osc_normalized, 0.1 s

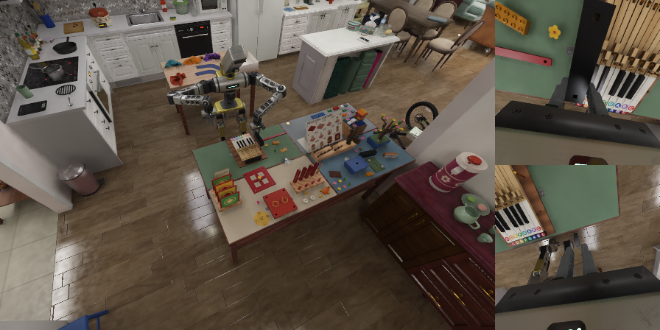R 350 -270 282, 0 0 -100, 0 -100 0, 15. L 435 101 121, 1 1 -100, 7 -100 0, 36. Base. Camera 1618 -468 1407, -55 23 -80, 36 93 3

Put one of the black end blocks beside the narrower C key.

[0.000, 0.000, 0.000, 0.000, 0.000, 0.000, 0.72, 0.001, 0.001, -0.014, 0.000, 0.000, 0.000, 1.00, 0.000, 0.000, 0.000]
